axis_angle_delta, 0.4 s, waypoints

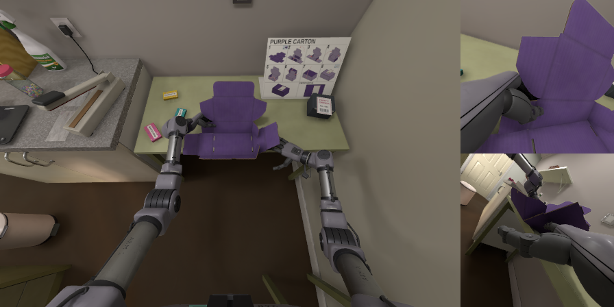R 553 -248 751, 32 40 -86, 40 77 50, 93, tips 99 40 85, 30 143 97, 5 153 102, -20 145 98, -44 122 85. L 685 85 835, -5 -83 -55, -99 -1 10, 0, tips 15 -44 123, 21 -58 125, 5 -53 125, -11 -50 121, -29 -52 109. Base. Head 0 66. Camera 220 0 1511, 41 0 -91, 0 -100 0

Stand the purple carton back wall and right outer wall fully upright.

right position: 0.1 1.3 0.5; rotation: 0.98 0.17 0.12 2.2; gripper: 9.2; thumb: 0.0 0.0 0.0; index: 0.0 0.0 0.0; middle: 0.0 0.0 -0.1; ring: 0.0 0.0 0.0; little: 0.0 0.0 0.0
left position: 0.0 0.0 0.0; rotation: 0.85 -0.03 -0.52 0.3; thumb: 0.5 -3.4 -2.0; index: -0.2 2.2 -1.1; middle: 0.0 1.3 -0.8; ring: 0.0 0.5 -0.2; little: 0.0 0.0 0.0
